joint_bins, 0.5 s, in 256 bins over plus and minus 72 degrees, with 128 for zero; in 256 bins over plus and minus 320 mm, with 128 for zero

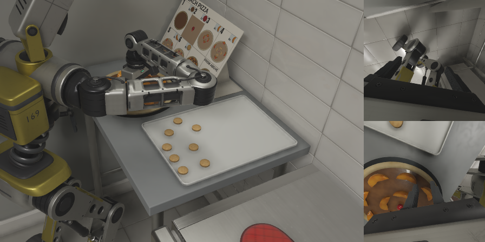R joints 89 49 -79 131 101 -100 -11, 302 -160 931, -8 -2 -100, -99 -6 8, 30. L joints -23 17 -11 132 26 -103 59, 212 164 682, -6 -23 -97, 59 -79 16, 110. Torso joints 343. Base. Camera -603 -869 1722, 68 39 -62, 52 -85 4

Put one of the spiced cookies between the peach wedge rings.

124 173 130 123 118 132 125 69 128 128 128 128 128 128 128 255 128 128 128 128
